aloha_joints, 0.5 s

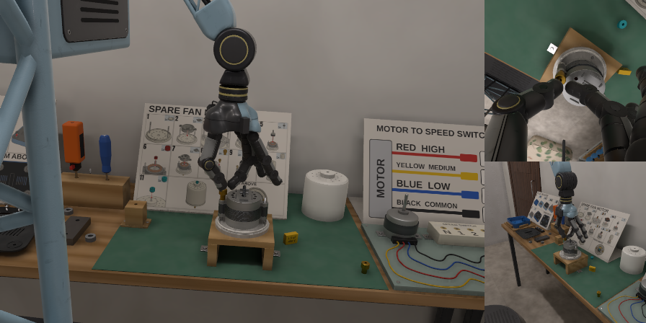R joints -12 66 -39 117 -96 -35 148, 561 -195 956, -1 0 -100, 54 -84 -1, 2, tips 0 -15 175, 30 104 172, 0 10 177, -30 107 171. Torso joints 795. Base. Camera -286 -278 1285, 95 6 -32, 9 -99 6
[-0.214, 1.153, -0.683, 2.037, -1.671, -0.619, 2.575, 0.01, 0.000, -0.015, 0.175, 0.030, 0.104, 0.172, 0.000, 0.010, 0.177, -0.030, 0.107, 0.171, 0.795, 0.000, 0.000, 0.000]

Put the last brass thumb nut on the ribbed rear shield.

[-0.053, 1.191, -0.746, 1.948, -1.734, -0.692, 2.494, 0.34, 0.000, -0.038, 0.176, 0.030, 0.124, 0.158, 0.000, 0.037, 0.178, -0.030, 0.126, 0.156, 0.795, 0.000, 0.000, 0.000]
